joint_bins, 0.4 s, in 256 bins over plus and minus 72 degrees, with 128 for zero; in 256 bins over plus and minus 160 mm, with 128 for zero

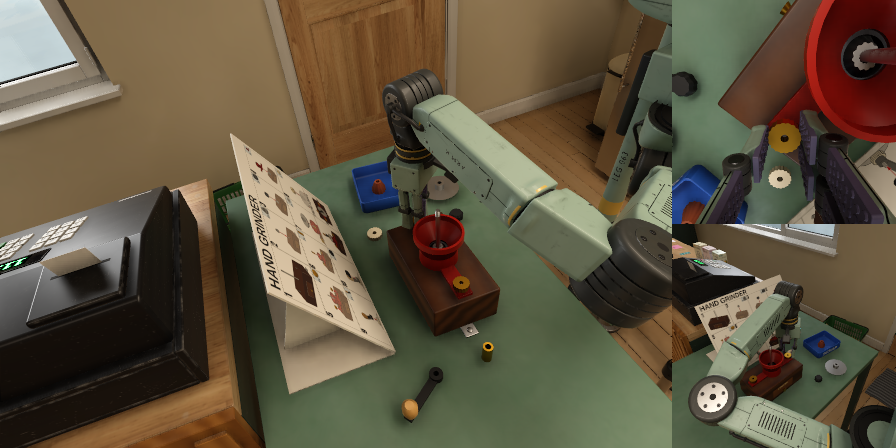R joints -28 104 69 111 69 104 153, 593 -214 107, 0 0 -100, 87 49 0, 25. Torso joints 556. Base. Camera 915 273 672, -23 -69 -69, -87 46 -17

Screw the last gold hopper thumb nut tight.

128 128 128 128 128 128 129 83 128 128 128 128
